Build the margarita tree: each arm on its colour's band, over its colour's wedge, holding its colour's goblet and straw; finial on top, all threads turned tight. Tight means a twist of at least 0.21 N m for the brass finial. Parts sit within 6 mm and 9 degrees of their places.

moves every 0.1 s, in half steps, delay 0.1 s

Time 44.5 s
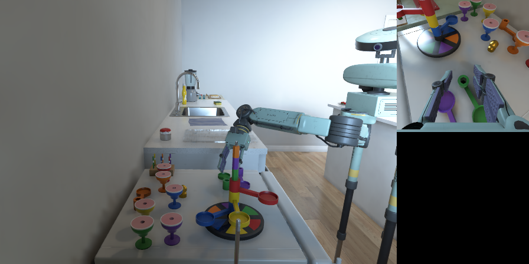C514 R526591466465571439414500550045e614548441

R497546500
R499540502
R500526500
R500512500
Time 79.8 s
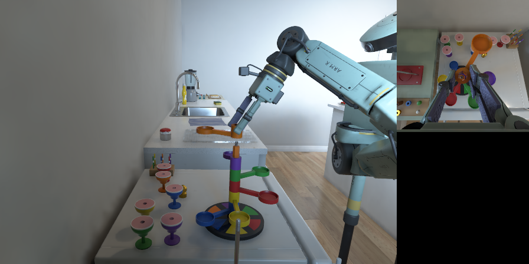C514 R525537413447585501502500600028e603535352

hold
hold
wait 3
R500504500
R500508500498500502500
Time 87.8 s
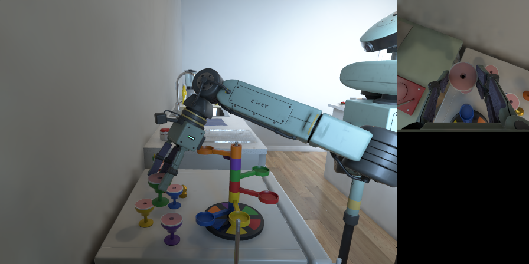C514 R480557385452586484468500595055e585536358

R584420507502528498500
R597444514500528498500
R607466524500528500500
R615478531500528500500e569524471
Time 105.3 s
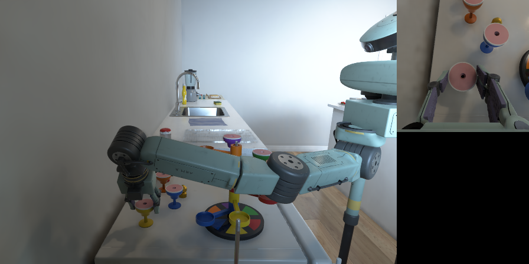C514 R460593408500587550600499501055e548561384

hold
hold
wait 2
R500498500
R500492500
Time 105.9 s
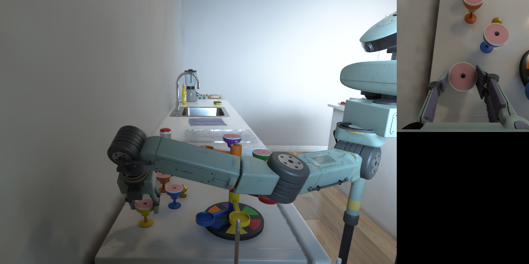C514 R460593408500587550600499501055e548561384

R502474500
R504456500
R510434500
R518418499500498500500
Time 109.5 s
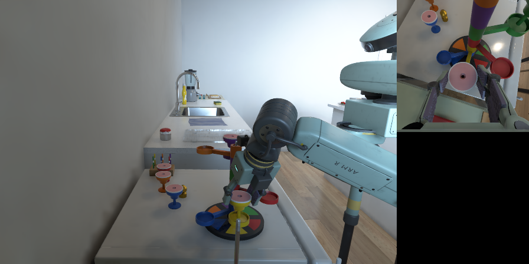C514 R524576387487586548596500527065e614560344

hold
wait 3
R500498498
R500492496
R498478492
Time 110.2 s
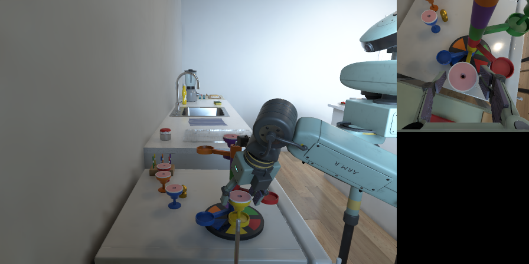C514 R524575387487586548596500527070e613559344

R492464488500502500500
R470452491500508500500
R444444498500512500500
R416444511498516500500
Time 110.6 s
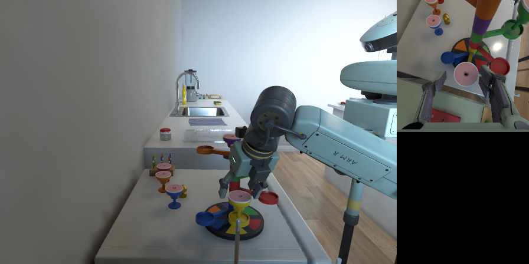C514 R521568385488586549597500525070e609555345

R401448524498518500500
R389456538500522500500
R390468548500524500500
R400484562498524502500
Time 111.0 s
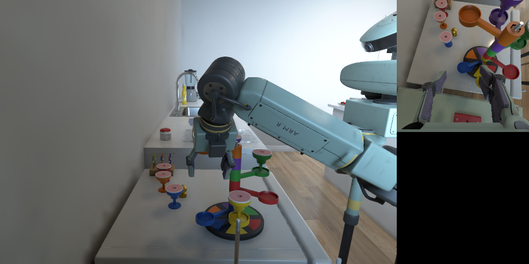C514 R498556391497586550600499509070e577544359

R409498574498524502500
R431524583498522502500
R454548592500520502500
R474566595500518502500
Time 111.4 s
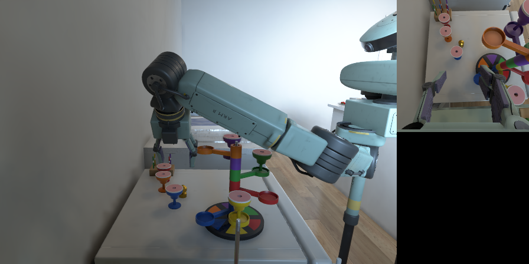C514 R481558407505587550600499491070e559544374

R488574595500518502500e475534513
R494576588500516502500
R495570574500512500500
R496558552500508500500
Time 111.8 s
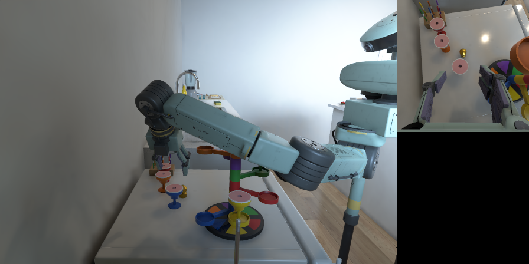C514 R478573426511587549598500478070e554552377

R497544526500504500500
R500524510
R500510502
R500502500
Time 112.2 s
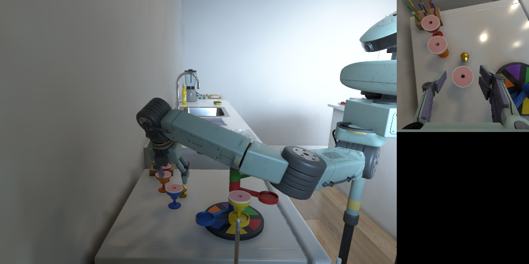C514 R478581432512587548597500475070e553555377

hold
hold
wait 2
R500506500
R500516500
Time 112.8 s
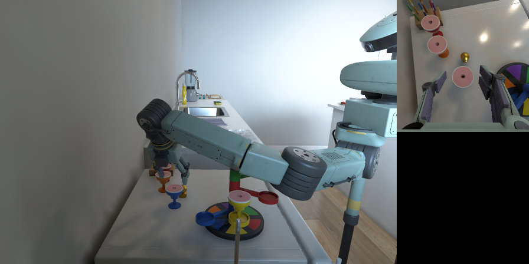C514 R478582432512587548597500476070e553555377

R502530500500502500500
R502542500
R500544500
R500536500
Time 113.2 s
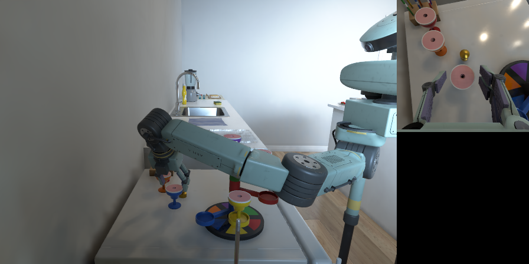C514 R478590432513587548597500475070e554559376

R500524500
R500512500
hold
R500502500
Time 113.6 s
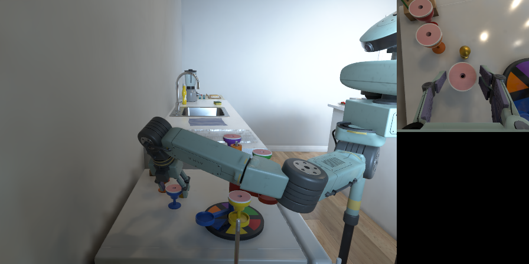C514 R478593432513587548597500475070e554561375

R500500500500500500481
hold
hold
hold
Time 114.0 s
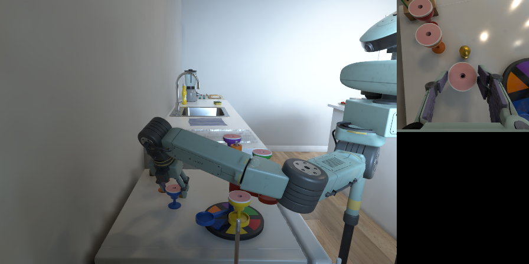C514 R478593432513587548597500475056e554561375

hold
hold
R500500500500500500493
R500500500500500500504
hold
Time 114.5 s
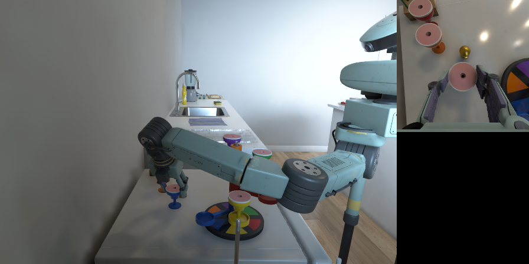C514 R478593432513587548597500475055e554561375

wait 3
R498498500
R498492500
R500476500
R502460496500496500500
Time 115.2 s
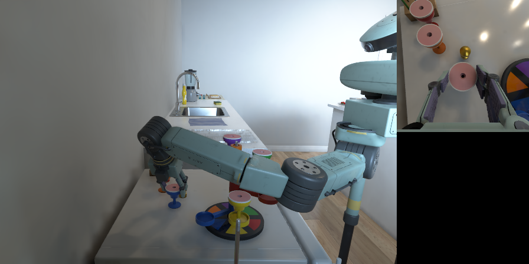C514 R478592432513587548597500475055e554561375

R500442488500490500500
R499434476500480500500
R500430460500466500500
R502434444502456500500
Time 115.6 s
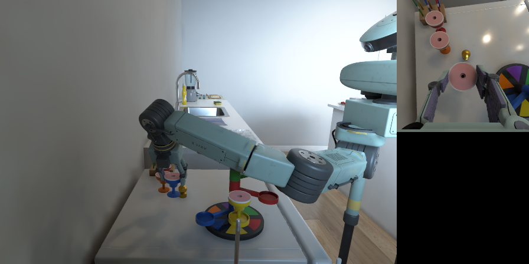C514 R478578427505587549599500490055e557553373

R509442428502448500500
R521456419500444500500
R537476416500442500500
R553494422500444500500
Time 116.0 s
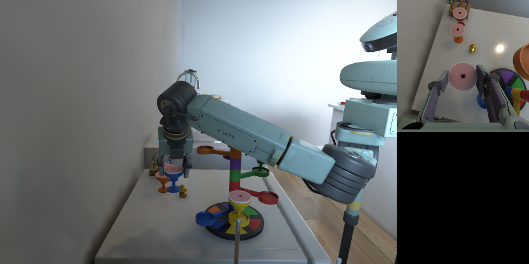C514 R483569411485587548595500530055e573549360

R570514439500446500500e621496435
R578530459500448500500
R577540477500454498500
R566542487502466498500
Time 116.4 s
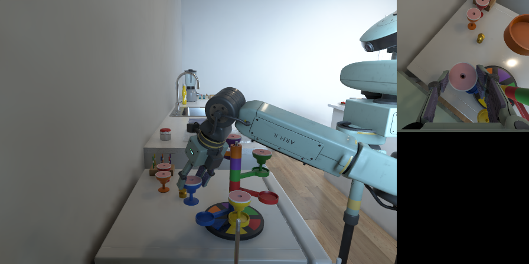C514 R496573401469587539579501561055e593548350

R540536494502480498500
R518528497500490498500
R506518500
hold
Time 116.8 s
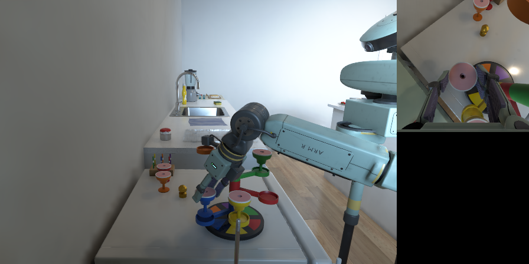C514 R504580400464587535570500571055e607551346

R500502498
hold
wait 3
R500502500
R500506500
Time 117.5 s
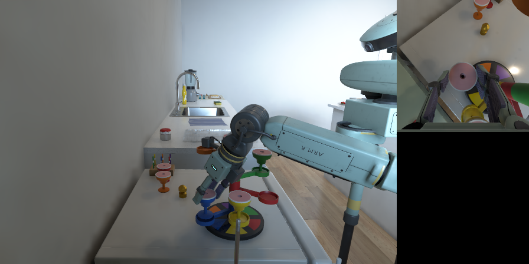C514 R504580400465587535570500571055e607551346

R500512500
R500518500
R500516500502500502500
R500510500502500502514
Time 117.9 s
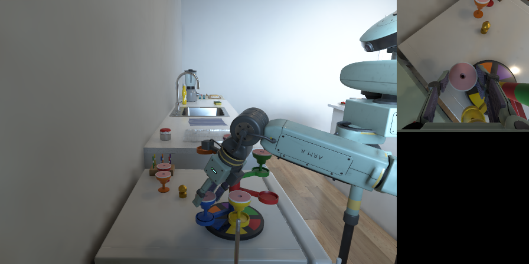C514 R504583400464587535570500571055e607553346

R500504500500500500500
hold
hold
hold
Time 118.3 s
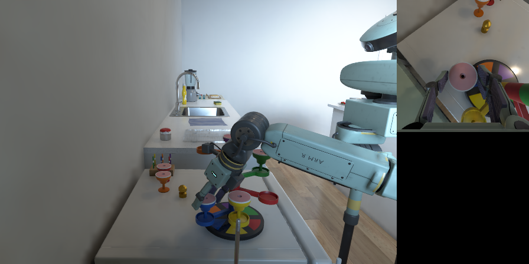C514 R504584400464586535570500571066e607553346

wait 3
R500498500
R502492498
R508476492
R513458485
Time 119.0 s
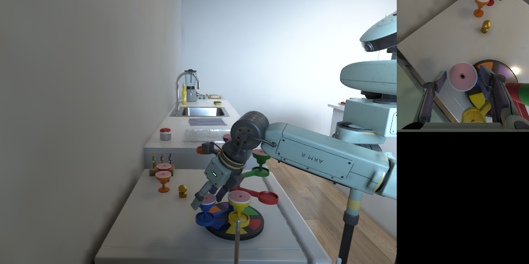C514 R504583399464586535570500571070e608552346

R515434481
R513414479
R505394484
R496386492
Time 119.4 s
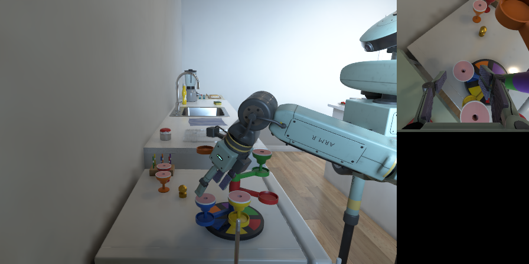C514 R507567395464586535570500571070e609544347

R492384502
R494388508
R500406510
R504428508
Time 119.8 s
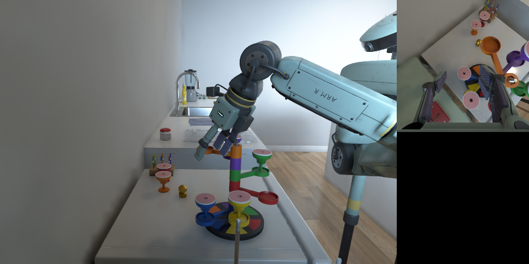C514 R506543396464586535570500571070e603532353

R504458506
R502480502
R500496500
hold
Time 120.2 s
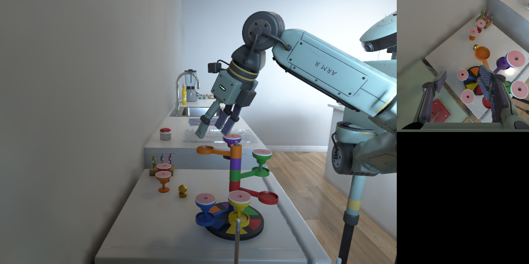C514 R507534397464586535570500571070e603529354

hold
B499498500
B497494500
B494489500
B490483500
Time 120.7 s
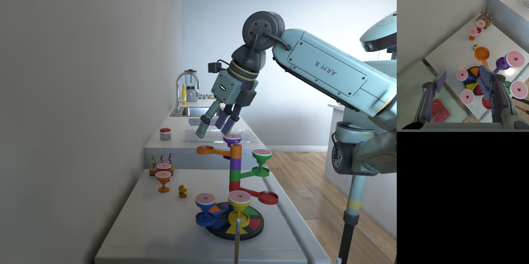C514 R507535398464586535570500571070e604529357

B487477500
B485471500
B482467500
B480463500
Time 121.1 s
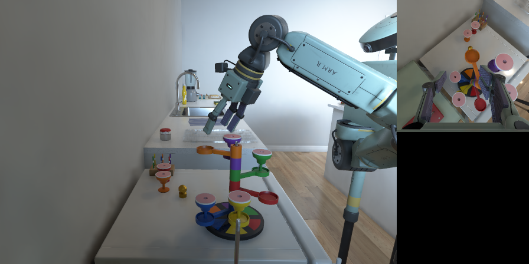C514 R512534407464586535570500571070e608529364

B479461501
B478459501
B477458500
B477458500
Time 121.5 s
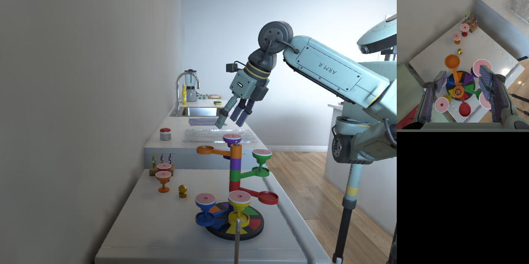C514 R522535426464586535570500571070e619529386

B477459500
B478461500
B480463500
B483467500
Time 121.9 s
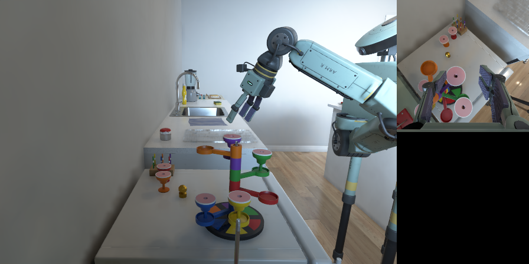C514 R531535441464586535570500571070e627529399

B485471500
B487476500
B489481501
B492487501
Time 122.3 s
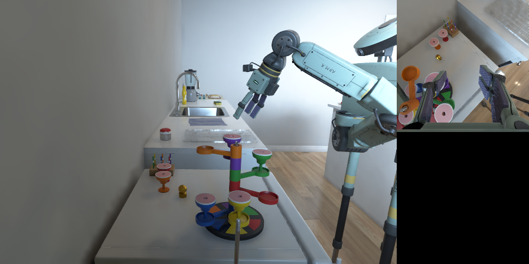C514 R538534455464586535570500571070e634529414

B496493500
hold
hold
hold
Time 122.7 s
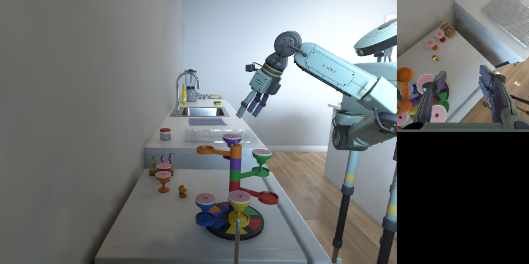C514 R540534458464586535570500572070e636529415

hold
hold
hold
E502500
E519500
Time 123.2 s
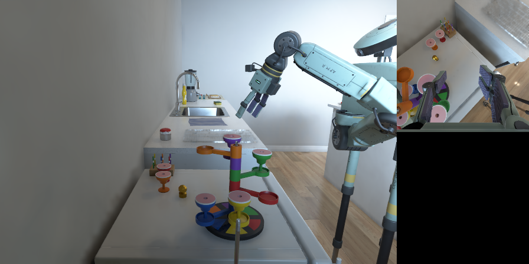C514 R539535458464586535570500572069e635529415

E547500
E573500
E582500
E569500
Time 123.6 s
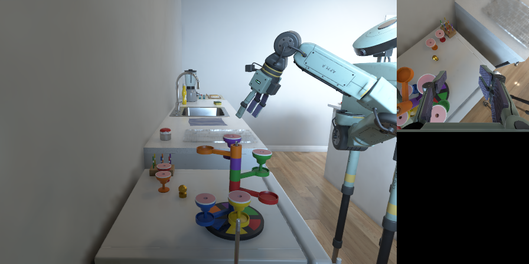C514 R539535458464586535570500572069e635529415

hold
hold
hold
hold
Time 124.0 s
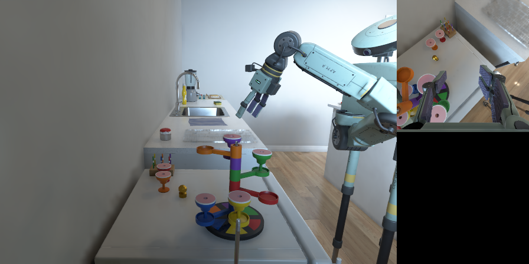C514 R539535458464586535570500572069e635529415

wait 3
R496502500500498500500
R489506502500494500500
R466516505500482500500e477512500
R442526506500468500500e462512505
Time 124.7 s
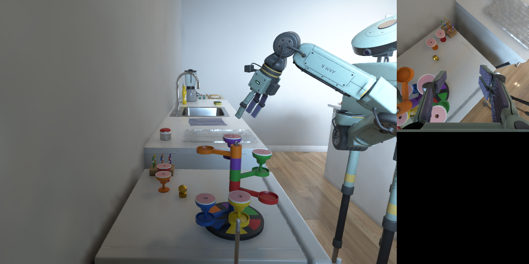C514 R538535458463586535568500573070e635529415

R415538511500454500500e446512512
R399546514500442500500e437508519
R396550515499436502500e429508525
R403550513499434502500e431502532
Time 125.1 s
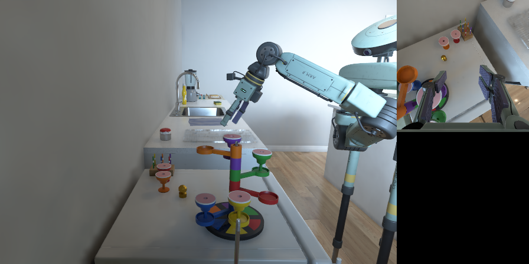C514 R519544460454587519537499593069e620532419

R412548512499434502500e427506537
R423546512499434502500e429504542
R427548513499432502500e422512548
R428548510497434501500e422510556
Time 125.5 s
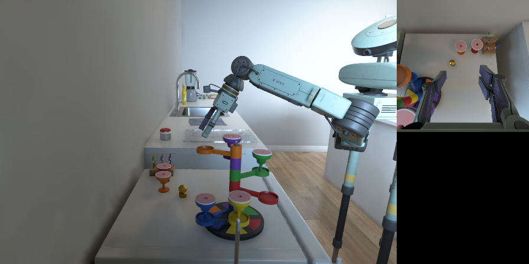C514 R501555463451587495489499599070e604534428

R423550506499434502500
R420552498499434502500
R415554492500434500500
R414554491499436502500
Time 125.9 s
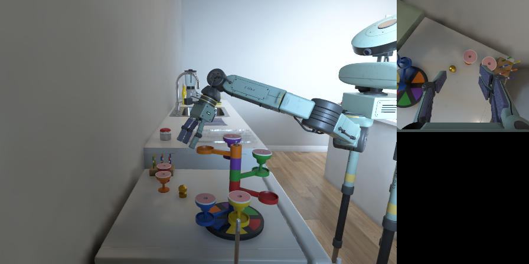C514 R484566463459587473444500583070e586535446

R422554490497444501500
R437548492497454501500
R456542492499466502500
R472536496499478502500
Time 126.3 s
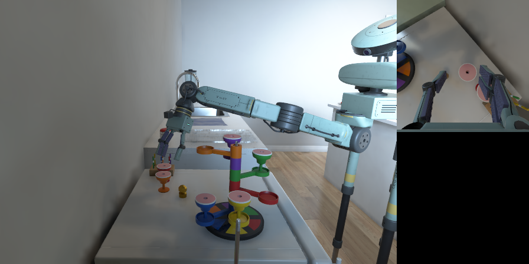C514 R469577462473587459417500555070e571543471

R486524497497488501500
R494512498
R498506499499500502500
R498502499
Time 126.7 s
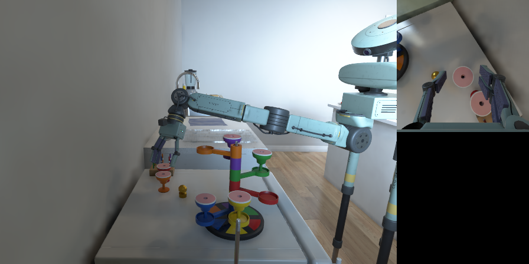C514 R466581461476587456413500549070e569545476

hold
hold
hold
hold
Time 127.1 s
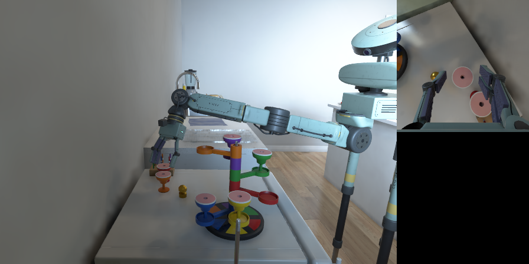C514 R466581461475587456413500549070e569545476

R500506500
R500516500
R500532500
R500544500
R500544500
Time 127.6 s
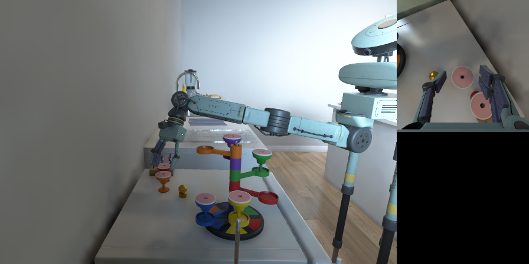C514 R466585461475586456413500549069e569547474

R500538500
R500524500
R500512500
hold
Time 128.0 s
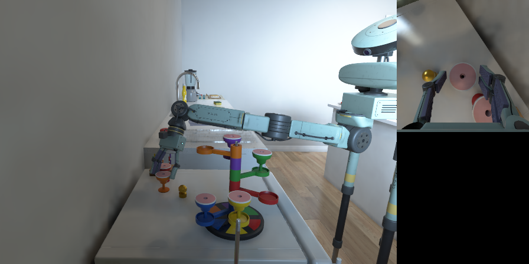C514 R466593461475586456413500549070e570550471

hold
R500500500501500498481
hold
hold
